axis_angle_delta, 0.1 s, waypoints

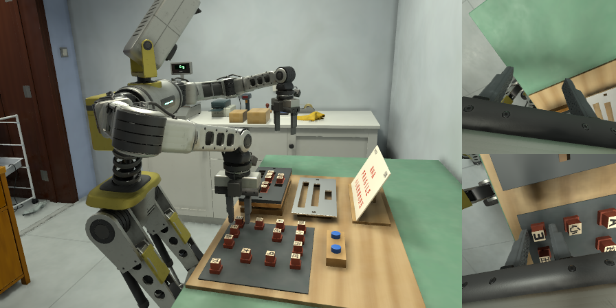R 357 -214 37, 0 0 -100, 100 -8 0, 32. L 455 323 153, 0 0 -100, 70 -71 0, 80. Base. Camera 505 -1027 448, -19 94 -28, 98 18 -5

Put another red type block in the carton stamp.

right position: 0.0 0.0 0.1; rotation: 0.10 -0.74 -0.66 0.8
left position: -0.1 0.0 -0.1; rotation: -0.92 0.32 0.21 0.8
base: 0.0 0.0 0.0
